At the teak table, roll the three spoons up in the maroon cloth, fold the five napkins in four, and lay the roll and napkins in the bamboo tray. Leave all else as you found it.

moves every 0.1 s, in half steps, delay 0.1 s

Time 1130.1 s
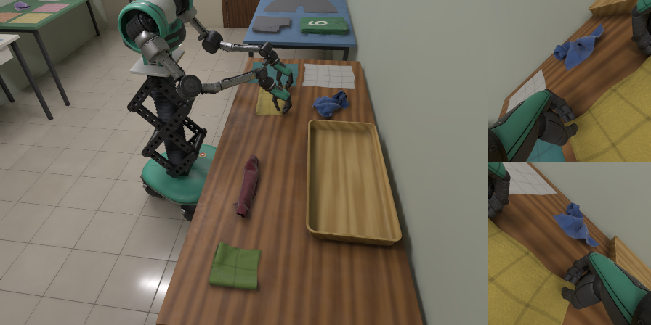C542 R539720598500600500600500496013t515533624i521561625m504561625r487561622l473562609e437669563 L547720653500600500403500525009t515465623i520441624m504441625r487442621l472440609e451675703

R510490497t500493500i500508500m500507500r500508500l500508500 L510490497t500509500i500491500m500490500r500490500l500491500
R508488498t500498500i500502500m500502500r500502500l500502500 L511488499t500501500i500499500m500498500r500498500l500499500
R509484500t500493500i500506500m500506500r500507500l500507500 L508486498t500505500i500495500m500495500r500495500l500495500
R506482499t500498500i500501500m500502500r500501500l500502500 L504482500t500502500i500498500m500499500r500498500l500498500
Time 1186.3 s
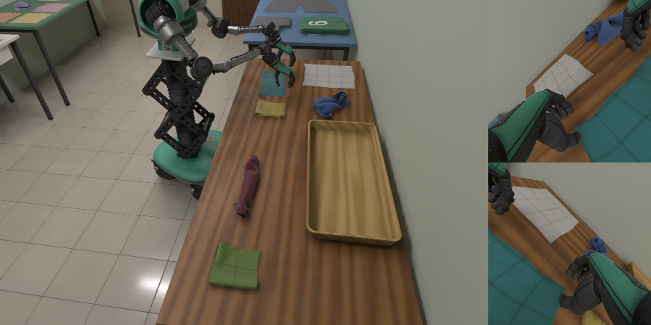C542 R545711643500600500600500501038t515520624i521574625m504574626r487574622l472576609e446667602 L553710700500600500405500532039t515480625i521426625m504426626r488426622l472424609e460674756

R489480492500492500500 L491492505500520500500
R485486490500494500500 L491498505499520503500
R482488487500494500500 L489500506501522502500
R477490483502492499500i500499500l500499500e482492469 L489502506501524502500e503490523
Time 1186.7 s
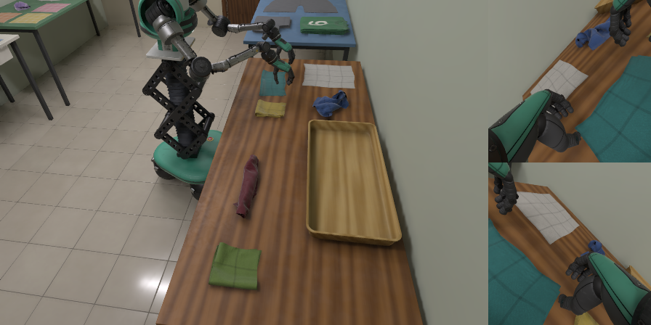C542 R543706641501600499600500506039t515520624i521574625m504574626r487575622l472577609e445666599 L551708701500600500410500544040t515480625i521426625m504426626r488425622l472423609e460673759

R475490479501492497500 L488502506500526500500
R472490476501492497500 L488502506501528502500
R469488476501492497500 L485502506501532502500
R466490470502490499500t500501500m500499500r500499500 L485502506503532501500
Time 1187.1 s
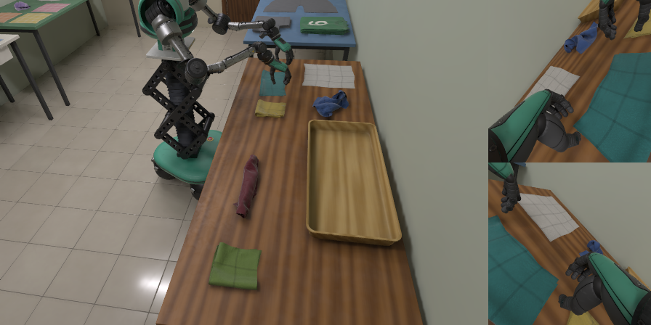C542 R538704638502600500599498511039t515520624i521573625m504574626r487575622l472576609e440665592 L548708702500600501419499559040t515480625i521426625m504426626r488425622l472423609e460671763

R465490468501490497500 L484502508503532501500
R463492468501492497500 L484502508501534502500
R461490468501492497500 L483504507501536502500
R459490465501492497500i500499500r500499500l500499500 L483504507503536501500
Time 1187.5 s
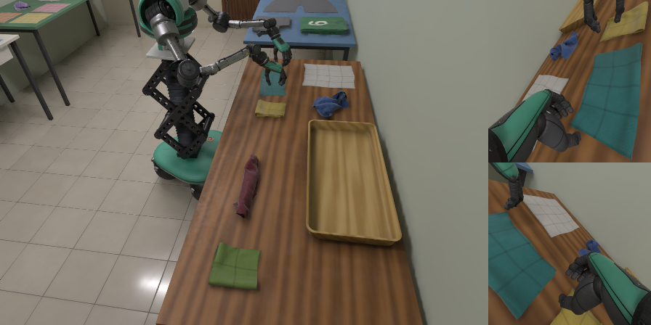C542 R531702632504600501598496518037t515520624i521573625m504573626r487574622l472576609e433663585 L545709704499600503435497576040t515480625i521426625m504426626r488425622l472423609e461669766

R459492465501490497500 L483504507503536501500
R460492462501492497500 L483504507504534503500
R460494462501492497500 L483504507504534503500
R458494463503492496500t500501500m500499500 L485502506504534503500
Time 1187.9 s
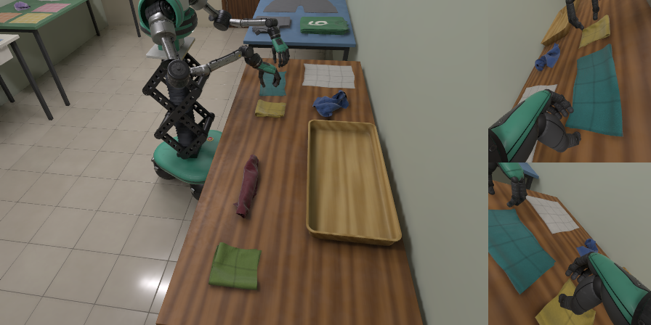C542 R523701625507600501597493523037t515521624i521572625m504573626r488573622l472575609e423660576 L542710705500600505456495590040t515480625i521426625m504426626r488425622l472423609e462668768

R459496465503492496500 L486504507501534502500
R460494467501492497500 L485504506501534502500
R462494466501492497500 L485504506503532501500
R463494468501494497500i500499500r500499500l500499500 L485502506503530501500
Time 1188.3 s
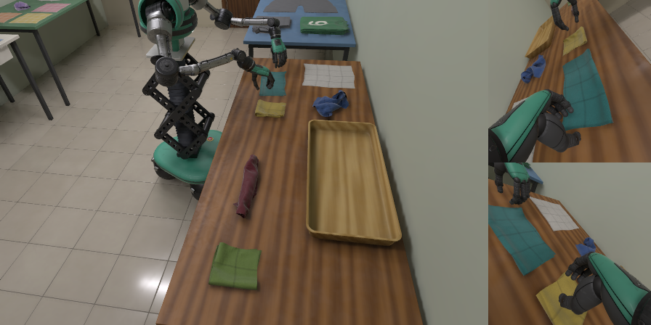C542 R515699618509600503595490529036t515521624i521572625m504572626r488573622l472575609e414653569 L539711707500600507479493597040t515480625i521426625m504426626r488425622l472423609e464666768

R464496469501494497500 L485504506504528503500
R467496472501494497500 L487504505504528503500
R470496473502494499500 L488502504503526501500
R471498475502496499500t500501500m500499500 L491502505501522502500
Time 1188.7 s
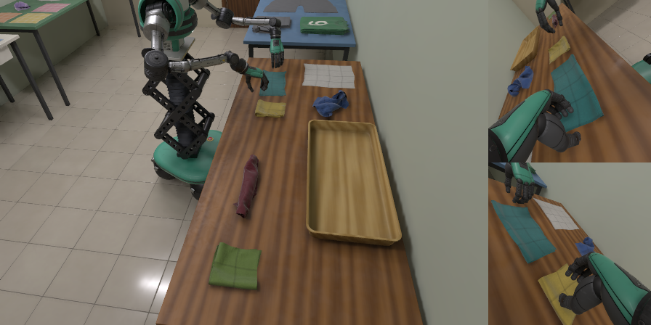C542 R508698612512599503594488533035t515521624i521571625m504572626r488572622l472574609e406643563 L536712708501600509499491600040t515480625i521426625m504426626r488425622l472423609e466664767

R475498477501496497500 L491502505501520502500
R479498482501496497500 L492502502501516502500
R483498484 L492502502502514499500
R485498490500498500500t500501500i500499500r500499500l500499500 L494500501502510499500
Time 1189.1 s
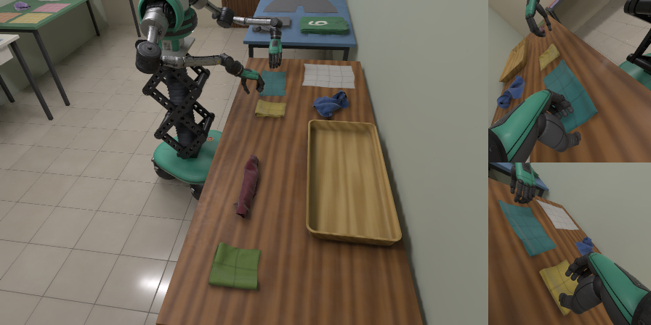C542 R503698607513599504592486536034t515522624i521571625m504571626r488572622l472574609e402633560 L534712708501600510513490599040t515480625i521426625m504426626r488425622l472423609e467664766

R492498493 L496500502500506500500
R495500496 L498500501501504502500
R496500497
hold
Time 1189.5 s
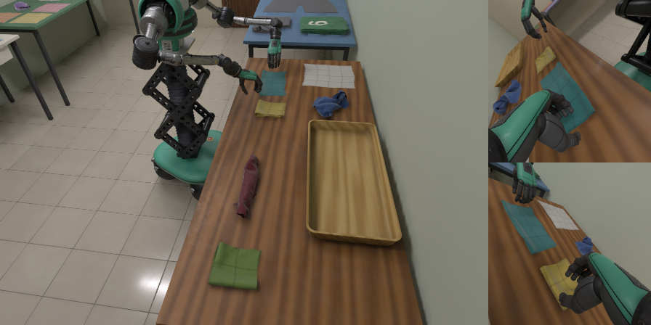C542 R502698605513599505592486537033t515523624i521571625m504571626r488571622l472574609e401629559 L533712709502599510519490598040t515480625i521426625m504426626r488425622l472423609e468663766

hold
hold
L502508499
L503518496
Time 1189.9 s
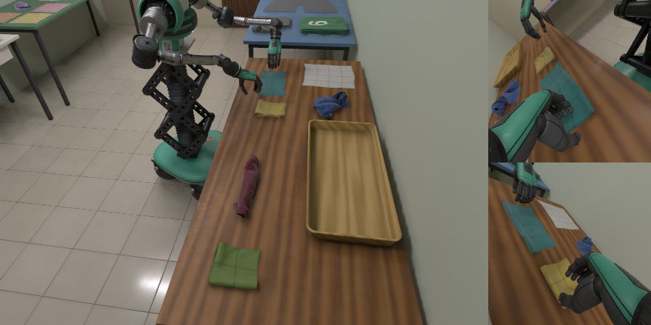C542 R501698605513599505592486537033t515523624i521570625m504571626r488571622l472574609e400628559 L533712709502599511519489598040t515480625i521426625m504426626r488425622l472423609e468663766

L504528495
L504528495
L504524498
L500516500
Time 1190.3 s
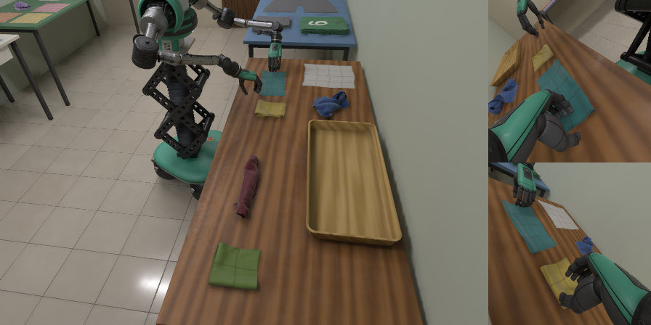C542 R501698605513599505592486537033t515523624i521570625m504571626r488571622l472574609e400628559 L534718708501599510519489598040t515480625i521426625m504426626r488425622l472423609e468664764

L498512501
L500510500
L499510498
L500508500
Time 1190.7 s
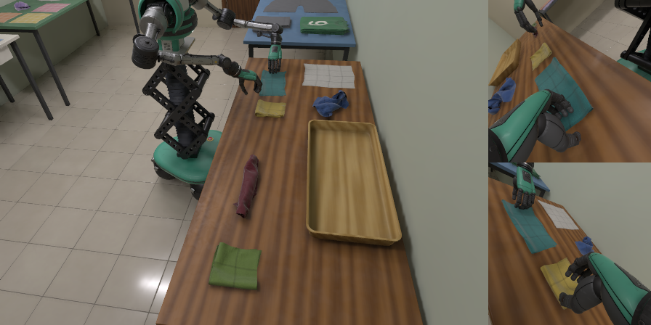C542 R501698605513599505592486537033t515523624i521570625m504571626r488571622l472574609e400628559 L534720708502599510519489598040t515480625i521426625m504426626r488425622l472423609e468665763

L498506501
hold
Li500499500m500499500
L501504502
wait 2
L496504500500498500500
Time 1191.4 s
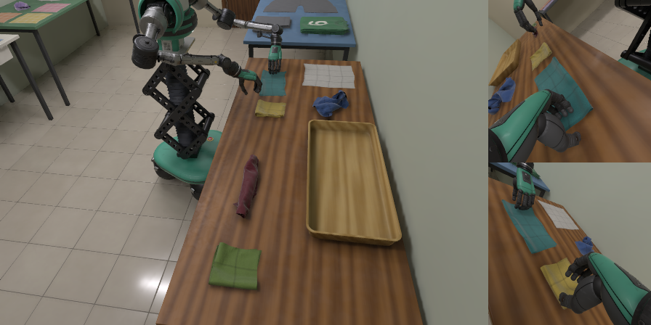C542 R501698605513599505592486537033t515523624i521570625m504571626r488571622l472574609e400628559 L534721708502599510519490598040t515480625i521426625m504426625r488425622l472423609e468665763

L494504501500496500500
L489504501500494500500
L485504501502492499500i500498501
L479504499502490499500
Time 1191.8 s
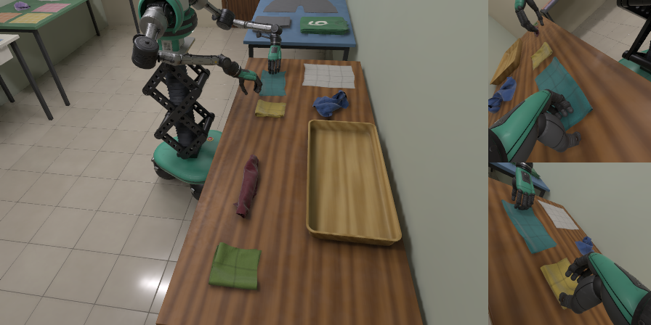C542 R501698605513599505592486537033t515523624i521570625m504571626r488571622l472574609e400628559 L533721707502600510517490598039t515480625i521427625m504426625r488425622l472423609e467665764

L478504500501488502500
L478504500501488502500m501499501
L477504499501488502500i500497500
L474504498502488499500
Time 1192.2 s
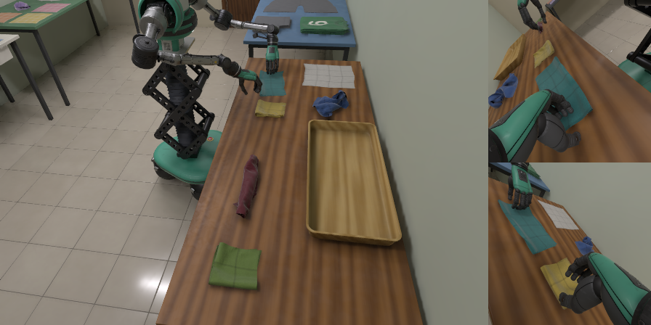C542 R501698605513599505592486537033t515523624i521570625m504571626r488571622l472574609e400628559 L530721707501600510509490599040t515480625i521427626m504426625r488425622l472423609e463667767

L473504496502486499500m499500500
L470506495500484500500
L470504495501482502500
L468504494501482502500i501498501m500499500
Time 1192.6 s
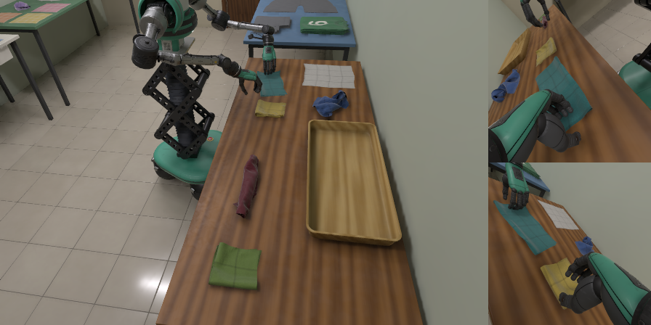C542 R501698605513599505592486537033t515523624i521570625m504571626r488571622l472574609e400628559 L525721706500600510500490600040t515480625i520426625m504426625r488425622l472423609e458669771

L469504492501482502500
L468504490501482502500
L465504489503480501500
L464504487502480499500
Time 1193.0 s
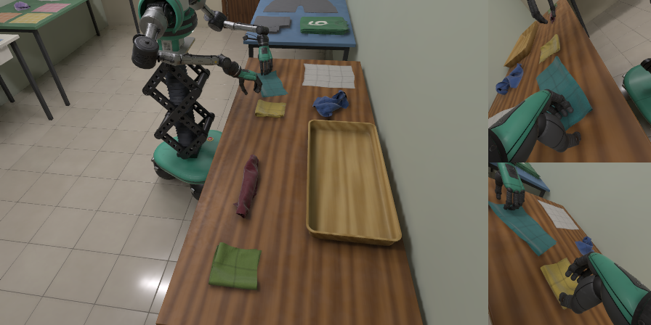C542 R501698605513599505592486537033t515523624i521570625m504571626r488571622l472574609e400628559 L519721704498600510487490599040t515480625i521426626m504425625r488425622l472423609e453671774

L463504485500478500500i501498500
L465504485501478502500
L464504483501478502500
L464504478501478502500
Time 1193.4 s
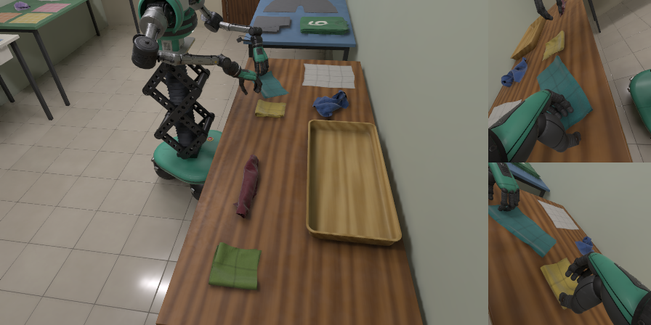C542 R501698605513599505592486537033t515523624i521570625m504571626r488571622l472574609e400628559 L512721702497600509472490596040t515480625i521426625m504425625r488425622l472423609e447673776

L463504477500476500500
L465504476503476501500
L465504476503476501500
L466504473501476502500
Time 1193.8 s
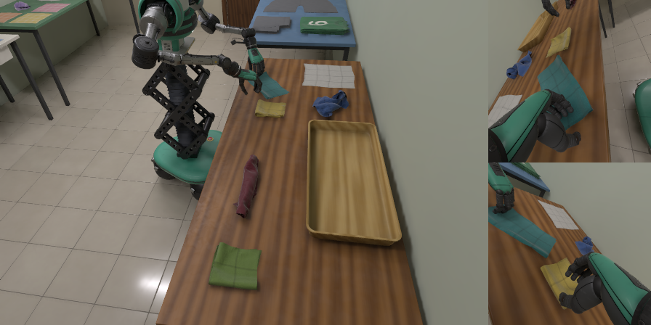C542 R501698605513599505592486537033t515523624i521570625m504571626r488571622l472574609e400628559 L505721697496600509457490590040t515480625i521426625m504425625r488425622l472423609e442675776

L467504472500476500500m501500500
L469504471501476502500i500498500
L469504471501476502500
L470504468501478502500
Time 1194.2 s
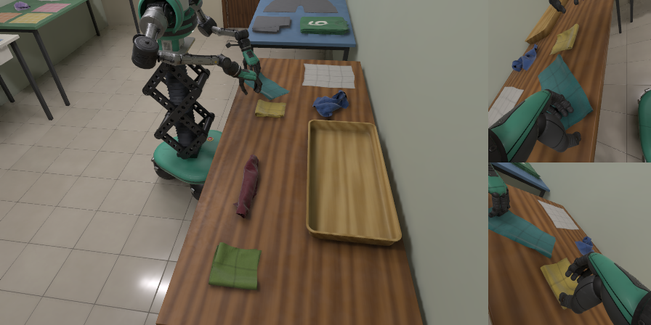C542 R501698605513599505592486537033t515523624i521570625m504571626r488571622l472574609e400628559 L499721692494600508443490582040t515480625i521426625m504426625r488425622l472423609e437678773

L473504466502478499500
L475504466503476501500
L475504466501476502500m499500501
L477504465501476502500
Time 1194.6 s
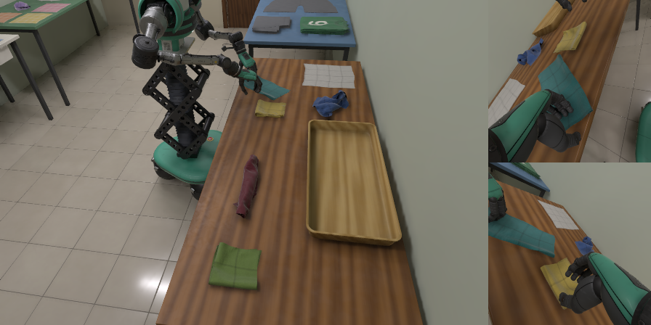C542 R501698605513599505592486537033t515523624i521570625m504571626r488571622l472574609e400628559 L494721685493600507431490572040t515480625i521426625m505426625r488425622l472423609e432682768

L477504465501476502500i500498501
L478504462501476502500m500499500
L481504463503478501500i500498501
L483506464502478499500
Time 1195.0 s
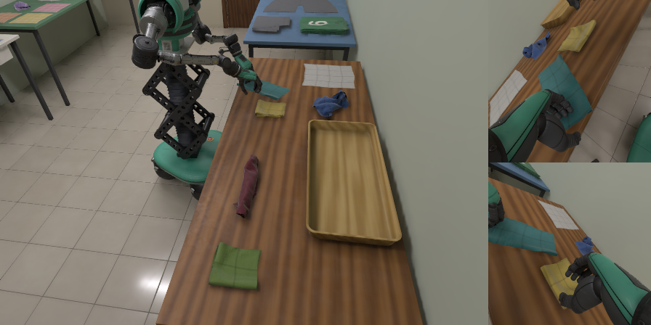C542 R501698605513599505592486537033t515523624i521570625m504571626r488571622l472574609e400628559 L490721678492600505420490559040t515480625i521426625m504427625r488425622l472423609e429685760

L488506464500478500500
L489506465501478502500
L489504465501480502500e507504465
L490504467501480502500i501497500e521500475
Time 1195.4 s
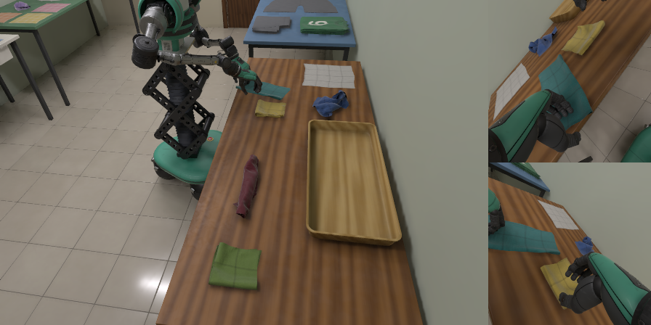C542 R501698605513599504592486537033t515523624i521570625m504571626r488571622l472574609e400628559 L488721671491600504412491546040t515480625i521426626m504426625r488425622l472423609e426688751

L492506468501482502500e528498481
L494506471501482502500i501497500e525498478
L495504473501484502500e518500475
L496504475501484502500e509500470
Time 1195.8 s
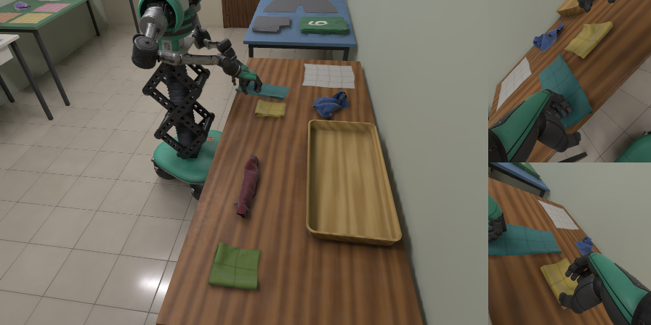C542 R501698605513599504592486537033t515523624i521570625m504571626r488571622l472574609e400628559 L486721664491600503407490535040t515480625i521426625m504426625r488425622l472423609e430687747

L496504475501486502500
L497504477501488502500
L498504479501490502500
L500504482500490500500
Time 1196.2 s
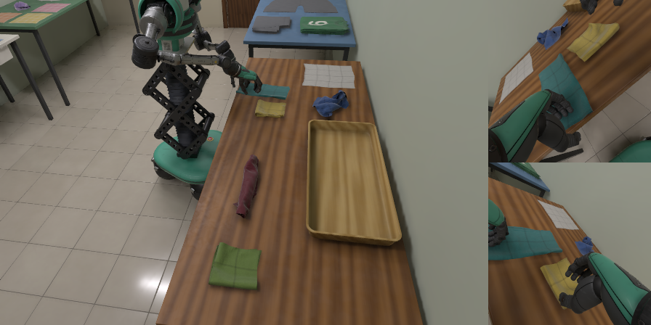C542 R501698605513599505592486537033t515523624i521570625m504571626r488571622l472574609e400628559 L486721659490599502404490525040t515480625i521425625m504426625r488425622l472423609e431688741

L501504484500490500500
L500506487501490502500
L500504487501492502500
L499504489501494502500
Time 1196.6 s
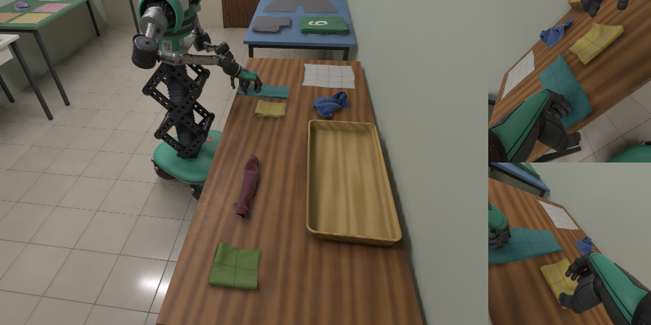C542 R501698605513599505592486537033t515523624i521570625m504571626r488571622l472574609e400628559 L486721656490600501402490519040t515480625i521425625m504426625r488425622l472423609e431687737

L500506491
L500506496501498502500
hold
Li501498501
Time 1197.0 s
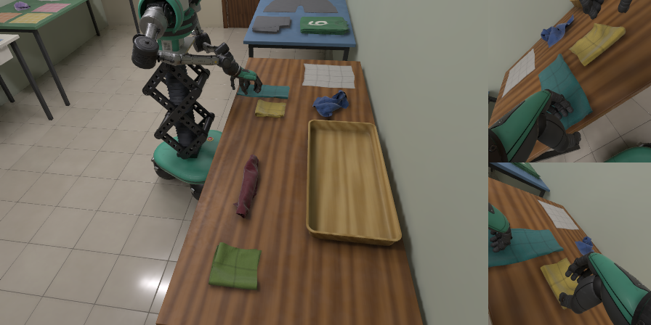C542 R501698605513599505592486537033t515523624i521570625m504571626r488571622l472574609e400628559 L486721654490599501402490516040t515480625i521425625m504426625r488425622l472423609e431687734

Lm501499501
hold
R501502502 L498504501
R497502504502498499500 L498500501m500499500
R493504508i500501500r500501500 L500492500i500498500
R487508514501496497500 L501486502
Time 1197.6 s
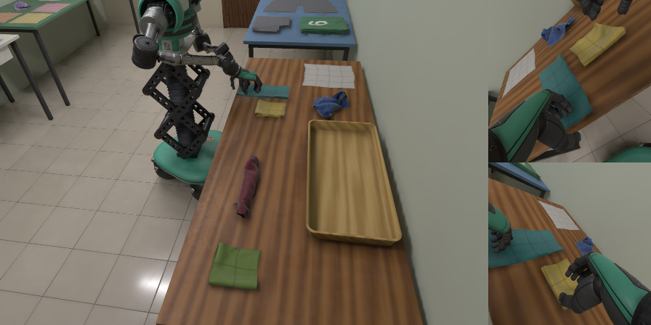C542 R501698606513599505592486537033t515523624i521570625m504571626r488571622l472574609e400628559 L486721654490599501402490516041t515480625i522425626m505425626r488425622l472423609e431687734

R483510523501494497500 L501482502i499500500m499501500
R478514527501494497500 L500482500i499502500
R477514530501494497500t500499500 L501488502499502498500
R476516533501494497500 L500494504499504498500
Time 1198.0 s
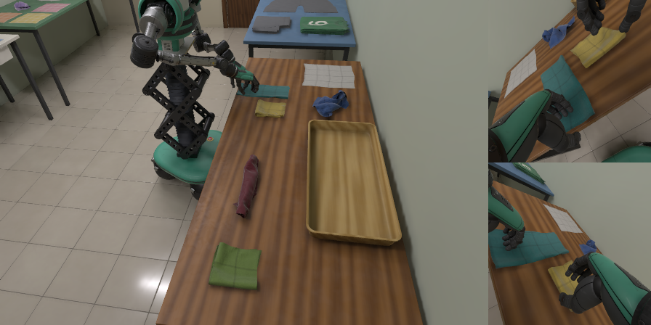C542 R497700610515599506590484540033t515523624i521571625m504571626r488572622l472574609e400627559 L486717654490599501402489516040t515480625i521425626m504426626r488425622l472423609e431687733

R476518535501494497500 L499500512498510496500
R475520538501494497500 L499500516496516493500
R475518538501494497500m500501500l500501500 L502500521494520489500
R477518539502494499500 L502500526494526488500
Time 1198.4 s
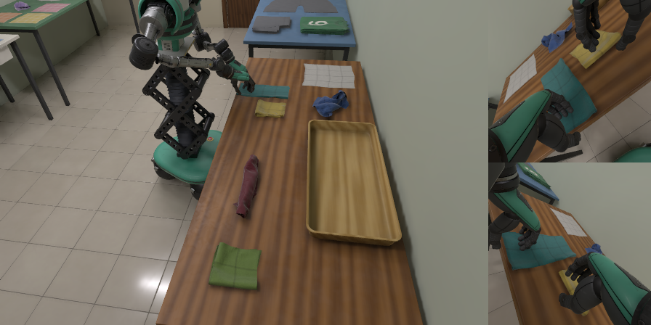C542 R493704617517598507588482544034t515522624i521571625m504571626r488572622l472574609e399629559 L486717657493600500403493524040t515480625i521426626m504426626r488425622l472423609e431687738

R480518540502496499500i500501500r500501500 L502500530494530488500
R482520543502496499500 L503500532494532488500
R482520548t500499500m500501500 L503500532493532486500
R483522554502496499500 L501500533490532485500
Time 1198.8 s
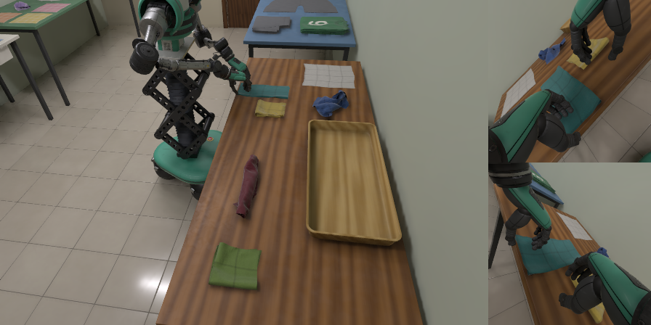C542 R489708626517598509586481547035t515522624i521572625m504572626r488573622l472574609e397634561 L487717662502600496410503543040t515480625i521426626m504426626r488425622l472423609e431687751

R482522561i500501500l501501500 L501500533491532487500
R483524563t500499500 L501500533494532488500
R485522558499498498500m500501500r500501500l500501500 L501500529494528488500e516470569
R488522551l500501500 L502500526493524490500e514470561
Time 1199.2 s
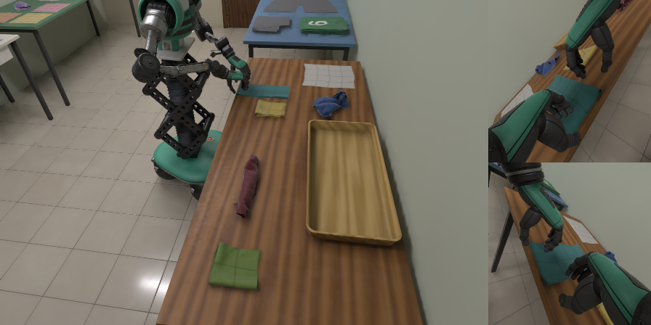C542 R485713637517598510586480548037t515521624i521573625m504573626r488573622l473575609e396647565 L487717669510599490423514562040t515480625i521426626m504426626r488425622l472423609e432683766

R490522541t500499500r500501500 L503502519494518492500
R492520531500498500500 L502502512497514495500
R496518518 L499504507498508496500
R499516507 L499504503
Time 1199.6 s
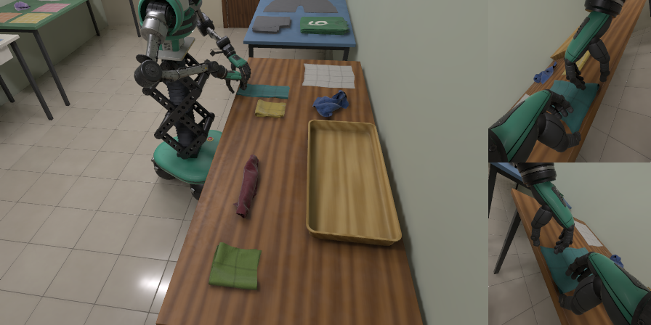C542 R483717645518598510585480549038t515520624i521573625m504574626r487574622l473576609e394656571 L488717672514598485432520570040t515480625i521426626m504426626r488425622l472423609e434678775

R499518503 L501508502
R500516500 L500512500
R499516498 L500516500
R500514500 L500518500
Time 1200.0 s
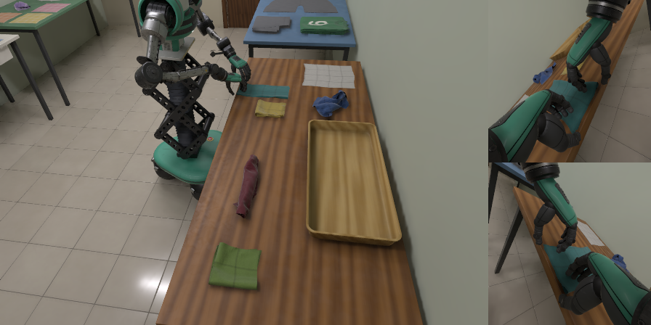C542 R483720645518598510585480549038t515520624i521573625m504574626r487574622l473576609e394658573 L488719672514598485432521570040t515480625i521426626m504426626r488425622l472423609e434678776

R498514501 L500516500
R500512500 L500516500
R500510500 L500512500
R500506500 L500510500
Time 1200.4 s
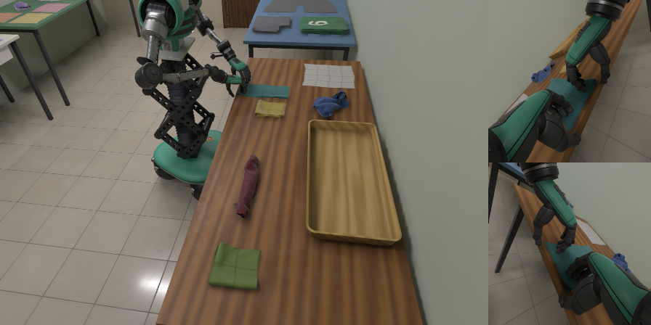C542 R483723645518598510585479549038t515520624i521573625m504574626r487574622l473576609e394659573 L488723672514598485432521570040t515480625i521426626m504426626r488425622l472423609e433678776

hold
Ri500501500
hold
Lm501499500
Rm501501500
Rt500501500r500498500l500498500 Lt500499500i500502500m501500500r500503500l500503500
R498504501502500499500t501505500i500497500m500499500r500494500l500494500 L498504501500500500500m500502501r500502500l500501500
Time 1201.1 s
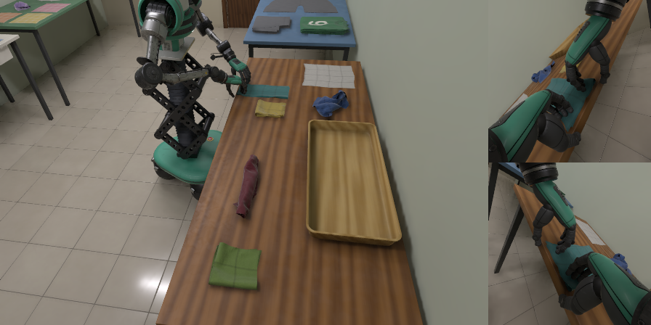C542 R483723645519598510584479549038t515520624i521574625m504574625r487574622l473576609e394660574 L488723672515598484432522570040t515480625i521426626m504425625r488425622l472423609e432678776

R496504502503500496500t500502500i500498500r500498500l500499500 L496504500496500497500t500497500i500503500r500503500l500502500
R495504503504500495500t500504499m500499500r500496500l500497500 L493506499496500497500t500496499i500504499m499500500r500505500l500505500
R494504501504500495500t501509498i500494499m500497500r500497500l500497500 L493506499496500497500t501490498i500506498m500502499r500506500l500506500
R494504501503500496500t500501500i500496500m500496500r500499500l500499500 L493506499496500497500t500499500i500502500m500501500r500503500l500503500
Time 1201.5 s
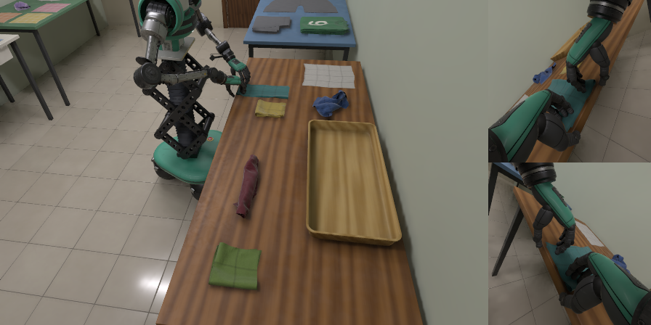C542 R483723646521597512584475549034t515524624i521573625m504573625r487570622l472572609e392660574 L487723672517597482432525569035t515477624i521429625m504426625r488430622l472427609e431678776

R494504501502500495500t500503500m500499500r500499500l500498500 L496504500495500496500t500495499i500505499m500503499r500503500l500503500
R495504503503500494500t500508498i500494499m500497499r500498500l500498500 L494504501495500496500t501490498i500507499m500504500
R495504503503500494500t501512497i500493498m500497499r500497500l500497500 L494504501495502496500t501487497i500509498m500505499r500502500l500503500
R495504503503500494500t500498501i500498500m500499501r500498500 L494504501495502496500t499504501i500500501m500500501r499500500l501500500
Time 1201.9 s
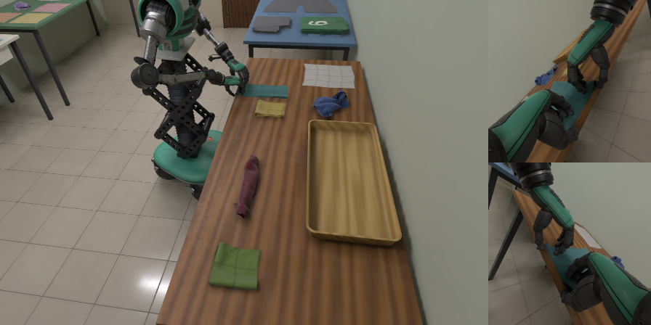C542 R482724646526596515583470548023t516531623i521568625m504570624r487567622l472569609e389660575 L486723671520596478433529568023t516469623i521433625m504430625r488434622l472431609e428678777

R496504500503500494500t499493502i500497501m500497501r500498500l500498500 L496504500495500494500i500502501m500504501r500501500l501501500
R496502500503502494500m500497501 L496504500495500494500
R496504500503500494500i500496500m500495500r500497500l500497500 L495504498495500496500i500504500m500505500r500503500l500503500
R495504503504500495500t500498500m500495500 L496504500497500495500t500498500i500502500m500501500r500504500l500504500
